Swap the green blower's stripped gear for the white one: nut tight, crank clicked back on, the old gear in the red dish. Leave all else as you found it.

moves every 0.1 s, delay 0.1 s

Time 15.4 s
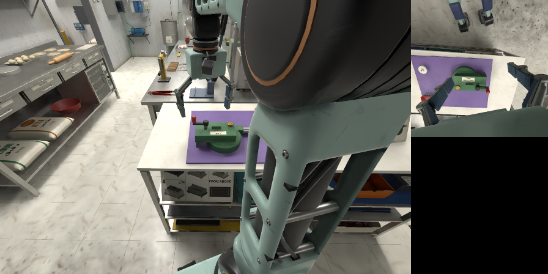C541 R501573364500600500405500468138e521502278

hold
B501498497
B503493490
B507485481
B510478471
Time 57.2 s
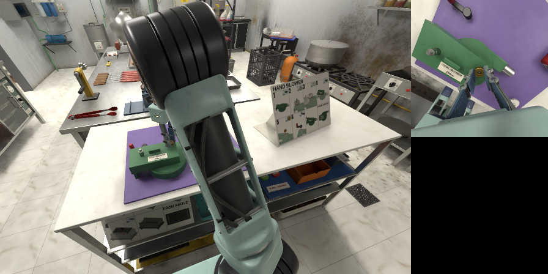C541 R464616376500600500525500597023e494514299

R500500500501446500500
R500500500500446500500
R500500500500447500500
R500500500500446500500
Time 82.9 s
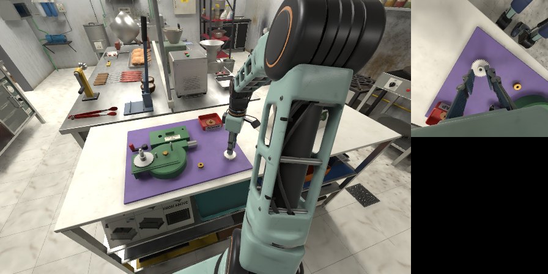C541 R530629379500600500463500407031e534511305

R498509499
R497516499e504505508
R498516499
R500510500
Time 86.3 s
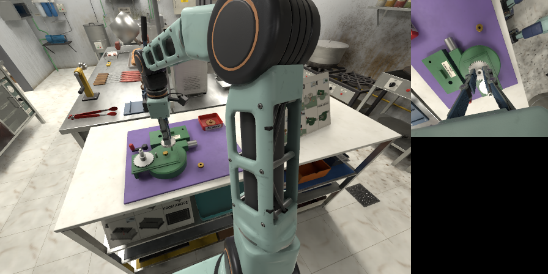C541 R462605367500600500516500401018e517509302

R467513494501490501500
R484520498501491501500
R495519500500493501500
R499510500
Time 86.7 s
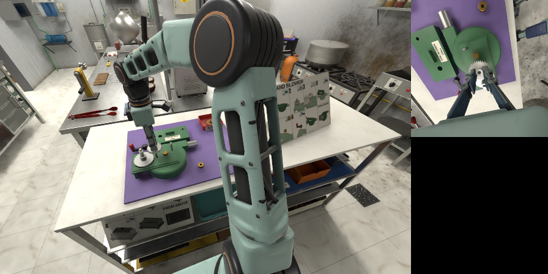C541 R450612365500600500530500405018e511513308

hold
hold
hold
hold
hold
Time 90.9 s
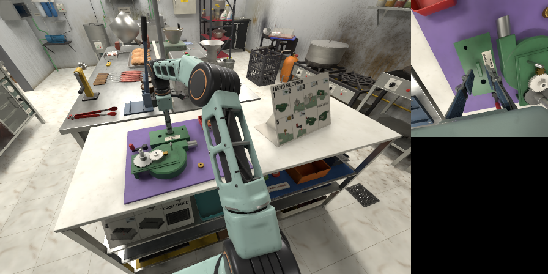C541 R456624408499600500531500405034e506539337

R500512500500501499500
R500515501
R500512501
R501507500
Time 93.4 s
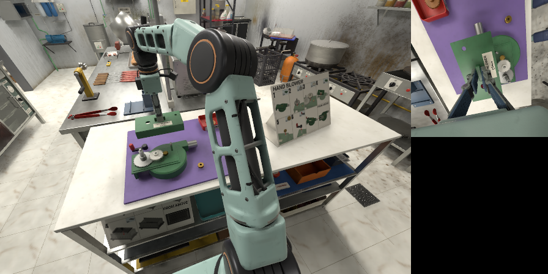C541 R453596388500600501531501405011e509521319

R492500453
R494505461
R496513475
R499520489
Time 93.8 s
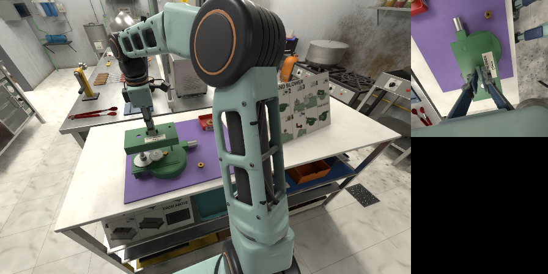C541 R450597368500600501531501405011e512512306

R500525498e502504508
R500525501
R500518501
R499507500500500501500
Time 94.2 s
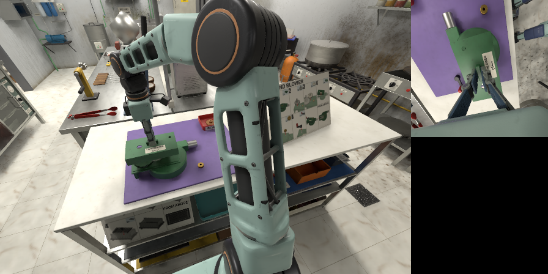C541 R450607365501600500531500405011e512513308

hold
hold
hold
hold
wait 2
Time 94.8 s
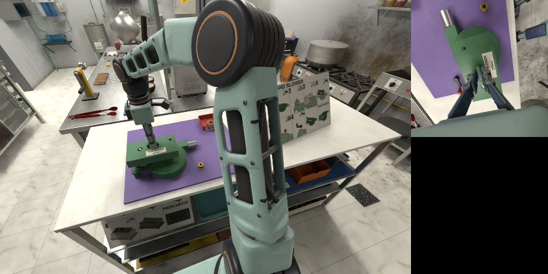C541 R450609365500600500531500405011e512513308

R501499499
R501501499
R500505500
R500509500
R500512500
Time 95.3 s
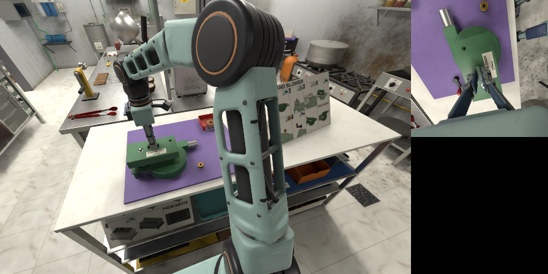C541 R450611365500600500531500405011e512513308

R500512500
R500511500
R500510499
R500506500
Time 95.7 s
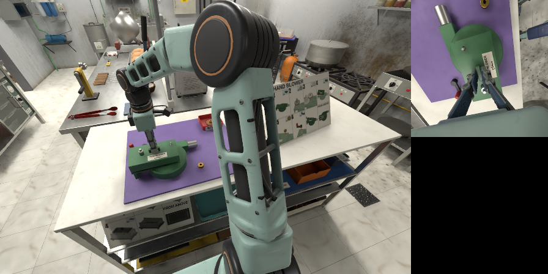C541 R450617365500600500531500405011e511514310

hold
hold
R501502500500500500530
hold
R500501500
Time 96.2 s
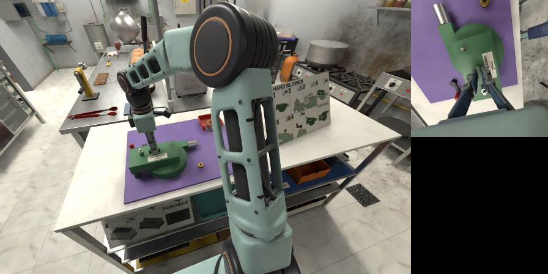C541 R450618365500600500531500405012e511515311

hold
hold
hold
R501492500500497500500
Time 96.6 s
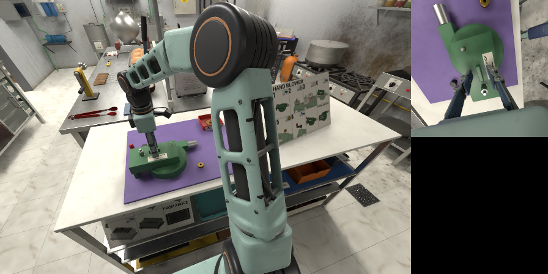C541 R450618365500600500531500405041e511515311

R502478499500491500500
R513474499500487500500
R530484499500484500500
R543495499500483500500
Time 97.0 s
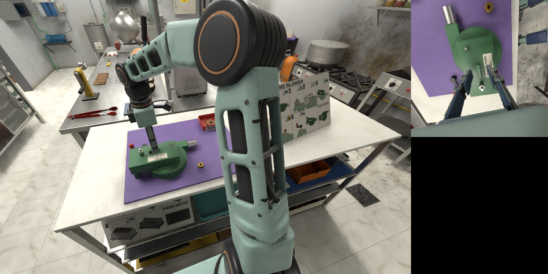C541 R452611365500600500542500409041e514513308

R547500498500483500500
R548502498500483499500
R550502498499483499500
R548503498499483499500
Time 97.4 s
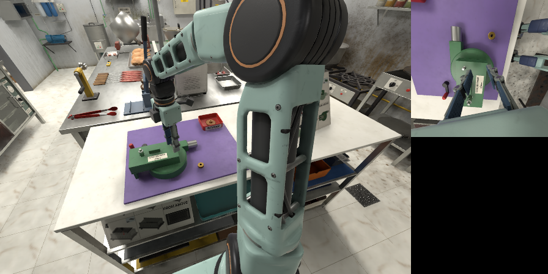C541 R472610364499600501564501423041e522508298

R543507498500483499500
R536514498500483499500
R527521499500483499500
R517528500500483499500
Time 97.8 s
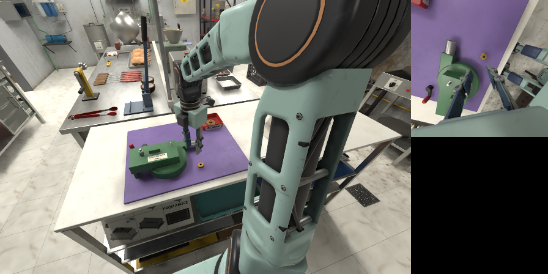C541 R491613364499600500581501442041e527505292

R509535500500483499500
R504537500500484500500
R501532500500487500500
R501522500500492500500
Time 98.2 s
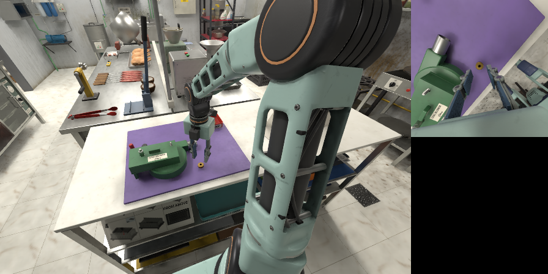C541 R496628363500600500594500465041e530508299

R500509499
R500501500501499500500
hold
hold
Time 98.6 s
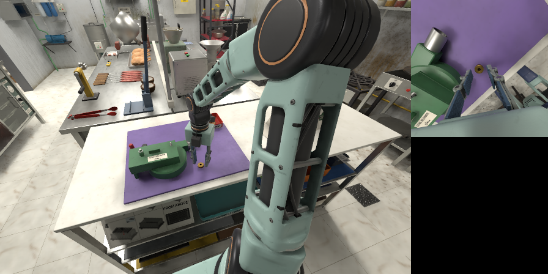C541 R496633363500600500596500472041e530509302

hold
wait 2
R500506500
R500512501
R500514501
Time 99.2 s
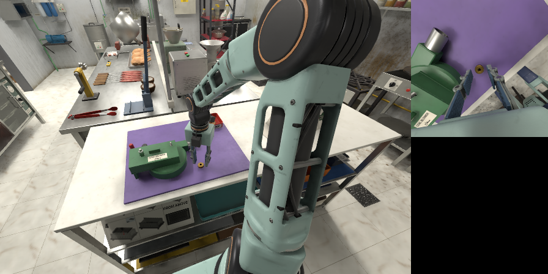C541 R496634363500600500596500472041e530509303

R500512500
hold
R500502500
hold
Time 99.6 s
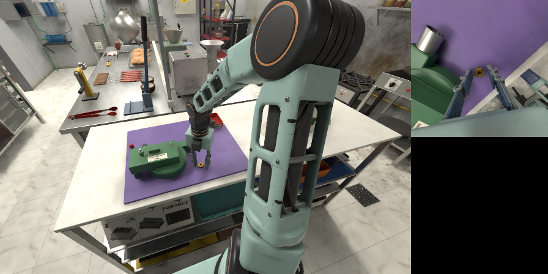C541 R496639363500600500596500472041e531511306

hold
R500500500500500500460
hold
hold
hold
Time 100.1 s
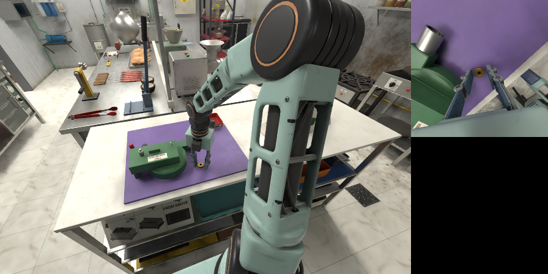C541 R496639363500600500596500472033e531511306

hold
hold
R500497500
R500486500500495500500
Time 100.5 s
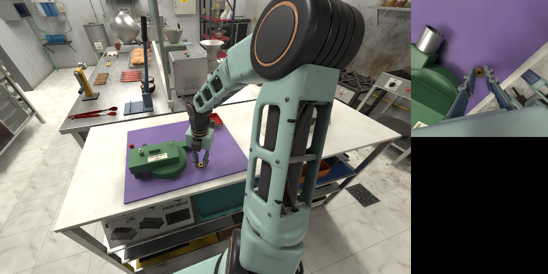C541 R496639363500600500596500472023e531511306

R500474500500489500500
R500465500500485499500
R500462500499483499500
R497463500499483500500
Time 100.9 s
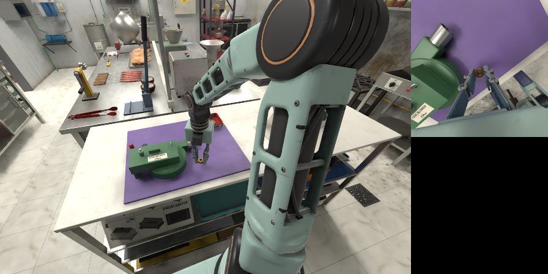C541 R496629364500600501599500486023e531508300

R494466502499482500500
R488472504499482500500
R482478506500483500500
R476485507500483500500
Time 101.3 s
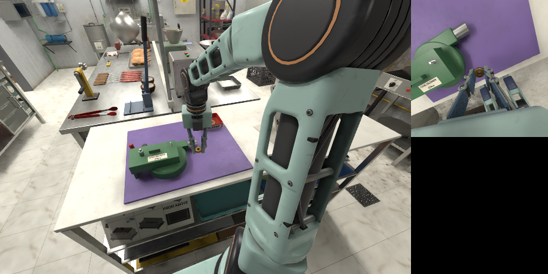C541 R493614365500600500599500513023e530506294

R469489509500483500500
R465494511500483500500
R463497512500483500500e498512530
R464500511500483500500
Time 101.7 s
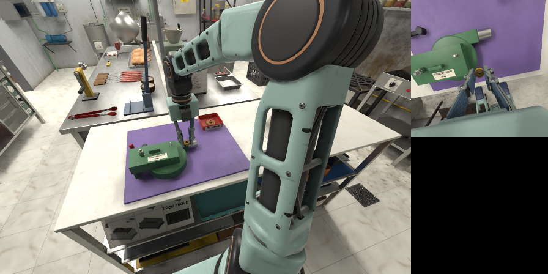C541 R481609368500600500592500538023e529509301

R468503510500483501500
R479507506501485501500
R492509503501489501500e503507511
R499506500500494501500e505505506
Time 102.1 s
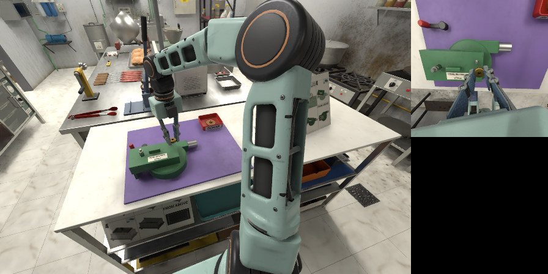C541 R468610372500600500580500560023e527514313

R501502500500498500500e502502502
R500500500
hold
hold
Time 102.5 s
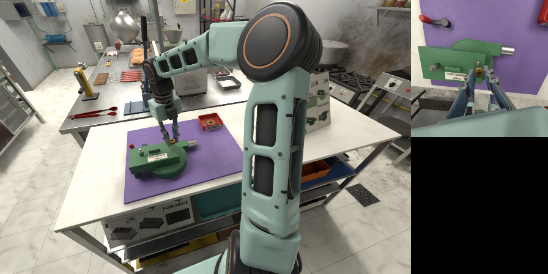C541 R467612372500600500576500564023e528515314

hold
hold
R496500505
R492500509
R493501508
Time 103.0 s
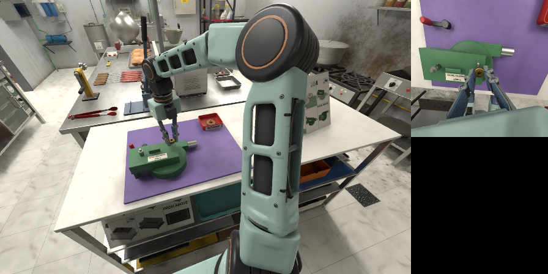C541 R466612374500600500577500564023e528516315

R496501505
R498502503
R499504501
R499506500
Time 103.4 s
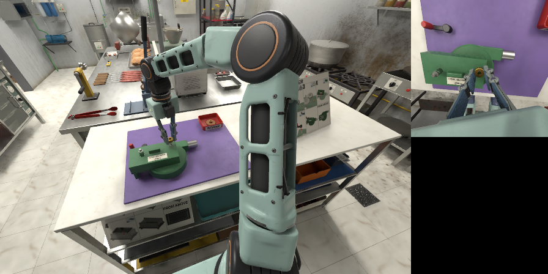C541 R464613376500600500577500564023e526518318

R500508499
R500509500
R500508500
hold
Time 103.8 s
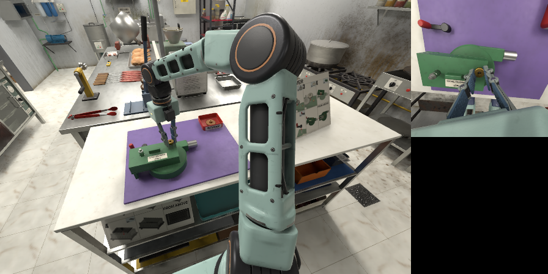C541 R464616376500600500577500564023e526519319

R500502500
hold
hold
R500502500500523500500
R500502500500546501500
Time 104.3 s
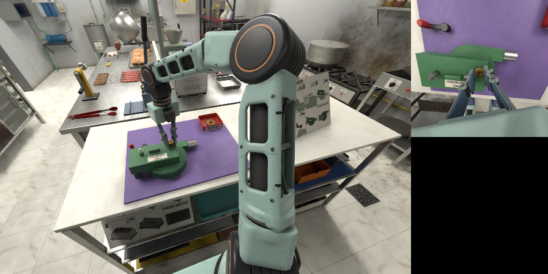C541 R464616376500600500579500561023e526519319

R500502500500554500500
R500502500500555500500
R500501500500555500500
R500501500500555500500
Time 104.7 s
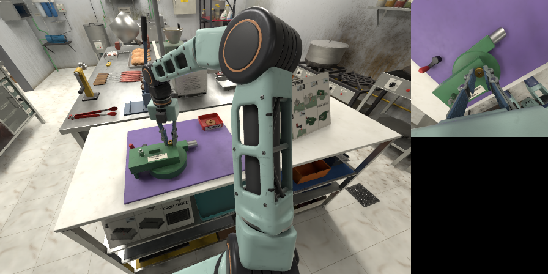C541 R464617376500600500599500485023e521516316

R500501500500555500500
R500501500500556500500
R500501500500555500500
R500501500500555501500
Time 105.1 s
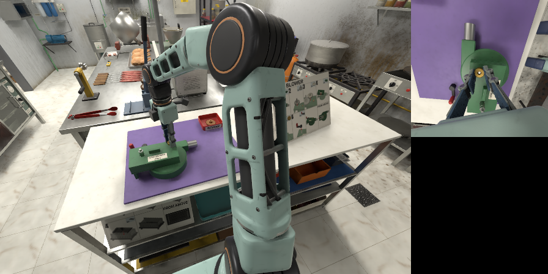C541 R464617376500600500555500416023e517515312

R500501500500554501500
R500501500500554500500
R500501500500555500500
R500501500500555500500
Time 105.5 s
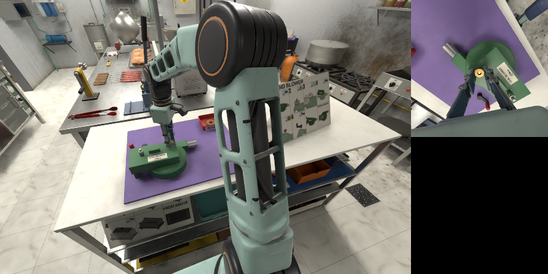C541 R464617376500600500476500403023e513514310

R500501500500555500500
R500501500500554500500
R500501500500554500500
R500501500500554501500
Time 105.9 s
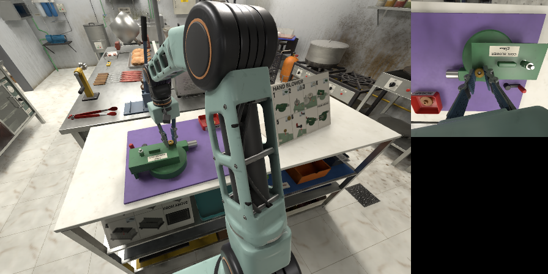C541 R464617376500600500412500452023e509513307

R500501500500555501500
R500501500500554500500
R500501500500554500500
R500501500500555501500
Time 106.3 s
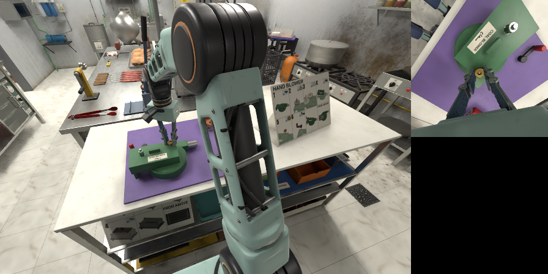C541 R464617376500600500405500533023e505513305

R500501500500554501500
R500501500500554501500
R500501500500555500500
R499501500500555500500
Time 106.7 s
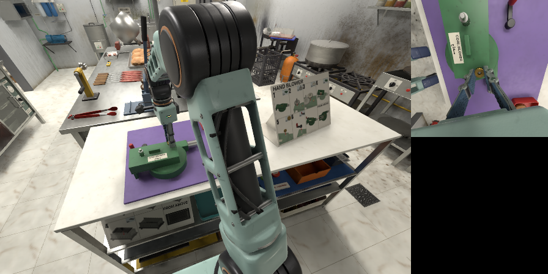C541 R464617376500600500460500592023e502513303

R499501500500555500500
R499501500500555500500
R500501500500554501500
R500501500500552501500
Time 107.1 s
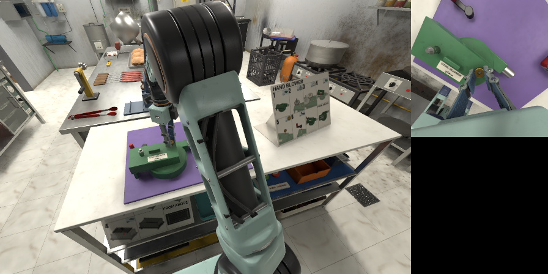C541 R464617376500600500541500591023e498513302

R499501500500539500500
R499501500500525500500
R499501500500520500500
R500501500500519500500
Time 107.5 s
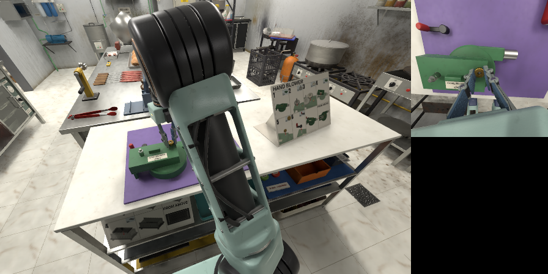C541 R464617376500600500582500557023e495514300

R500502500499518500500e480505493
R500501500500516500500e467509487
R499501500500509500500
hold
